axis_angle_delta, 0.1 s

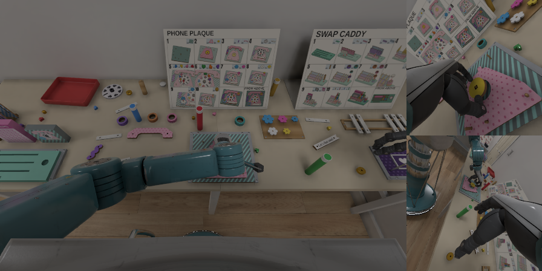R 320 -490 990, 0 0 -100, 34 94 0, 96, tips 15 -12 123, 21 106 124, 4 106 125. L 413 -62 813, 1 5 -100, -100 -2 -1, 26, tips 16 -19 107, 16 -75 108, 6 -45 64. Base. Head 0 57. Camera 125 0 1389, 54 0 -84, 0 -100 0

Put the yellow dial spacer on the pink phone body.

right position: 0.0 0.0 0.0
left position: 0.0 0.0 -0.5; gripper: 1.1; thumb: 0.1 -0.9 -0.2; index: 0.1 0.9 -0.3; middle: 0.0 0.0 0.1
base: 0.0 0.0 0.0
